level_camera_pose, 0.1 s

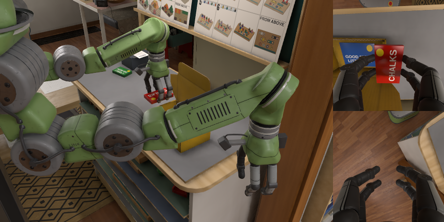R 190 532 484, 0 100 0, -8 0 100, 35, tips 19 -26 147, 18 26 146, -18 25 146, -18 -26 146. L -45 598 996, 0 100 0, -54 0 84, 54, tips 18 35 146, 18 -35 146, -18 -35 146, -18 35 146. Base. Camera 718, -1 56 83, 100 2 0
R548633371500600500492500600035t500500500i500500500m500500500r500500500 L489649499500600500446500584054t500500500i500500500m500500500r500500500 B500500500

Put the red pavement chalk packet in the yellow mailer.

R548633371500600500492500600036 L497650488500600500446500584039t500485496i500522495m500524494r500476494
